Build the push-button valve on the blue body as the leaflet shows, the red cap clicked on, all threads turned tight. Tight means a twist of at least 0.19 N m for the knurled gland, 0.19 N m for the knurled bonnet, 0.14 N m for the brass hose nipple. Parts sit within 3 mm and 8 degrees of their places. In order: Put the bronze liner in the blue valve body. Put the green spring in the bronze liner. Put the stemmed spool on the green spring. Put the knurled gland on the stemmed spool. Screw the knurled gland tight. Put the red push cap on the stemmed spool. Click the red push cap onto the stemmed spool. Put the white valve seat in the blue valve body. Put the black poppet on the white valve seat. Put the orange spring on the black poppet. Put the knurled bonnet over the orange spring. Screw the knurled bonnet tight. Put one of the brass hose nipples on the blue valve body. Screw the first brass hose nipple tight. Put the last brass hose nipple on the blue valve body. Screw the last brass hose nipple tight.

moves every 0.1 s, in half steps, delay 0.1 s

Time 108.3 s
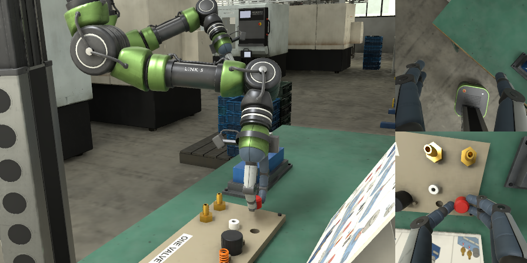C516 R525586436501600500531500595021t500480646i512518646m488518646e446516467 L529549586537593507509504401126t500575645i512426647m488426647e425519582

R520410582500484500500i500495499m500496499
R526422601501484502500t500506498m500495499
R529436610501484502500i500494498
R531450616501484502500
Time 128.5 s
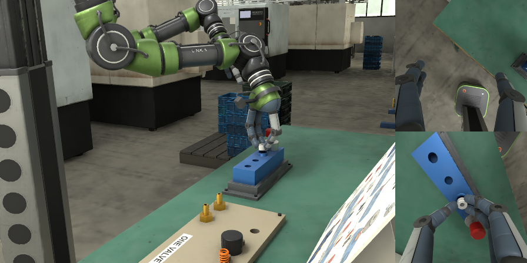C516 R539580496499600503446497584011t500486645i512514647m488514647e449515480 L529549586537593507509504401126t500575645i512426647m488426647e425519582

R499502498t500504499i500495498m500495498
hold
hold
hold
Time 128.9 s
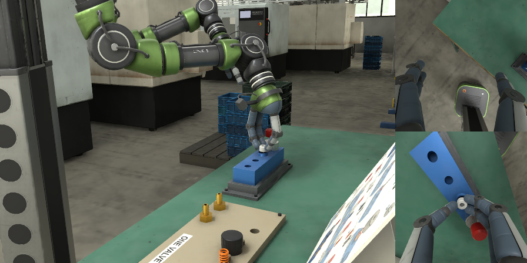C516 R539580496498600505446495584011t500485645i512513647m488513647e449515480 L529549586537593507509504401126t500575645i512426647m488426647e425519582

hold
R496500501497500499500
R496500501497500497500
R496502501
R498502501497500499500
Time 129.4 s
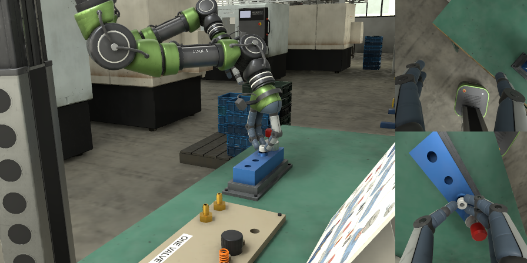C516 R539580496499600504446496584011t500485645i512513646m488513646e449515480 L529549586537593507509504401126t500575645i512426647m488426647e425519582

R497504499
R497504499
R497504499
R498504501
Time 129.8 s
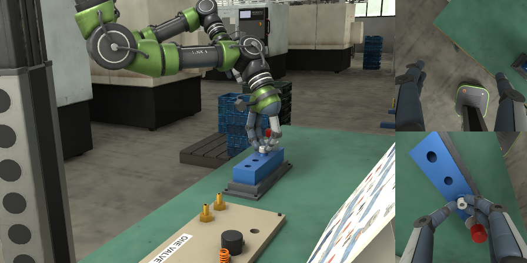C516 R539581496499600503446497584011t500485645i512513646m488513646e449515480 L529549586537593507509504401126t500575645i512426647m488426647e425519582

hold
hold
R497498499
hold
